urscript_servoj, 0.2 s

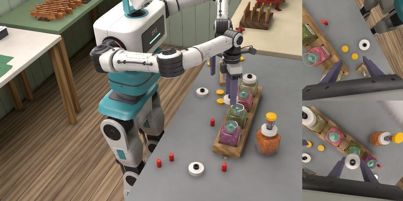R joints 101 9 -98 78 -83 91 -144, 501 -31 165, 6 -11 -99, 53 -84 13, 58. L joints 100 46 -103 120 93 -82 -39, 388 176 116, 1 0 -100, -93 36 -1, 82. Torso joints 405. Base. Camera 825 -1224 1096, -41 68 -61, 89 46 -8
servoj([1.7705, 0.1641, -1.7173, 1.3694, -1.4546, 1.5833, -2.5165]) # right
rq_move(140) # right
servoj([1.7471, 0.8098, -1.7911, 2.0862, 1.6219, -1.4299, -0.6755]) # left
rq_move(91) # left
set_torso([0.405])
set_base([0.000, 0.000, 0.0000])

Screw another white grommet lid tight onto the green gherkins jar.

servoj([1.7507, 0.1040, -1.7283, 1.2498, -1.4892, 1.5686, -2.6423]) # right
rq_move(159) # right
servoj([1.7150, 0.8198, -1.8029, 2.2102, 1.5725, -1.4088, -0.1337]) # left
set_base([0.000, 0.000, -0.0003])
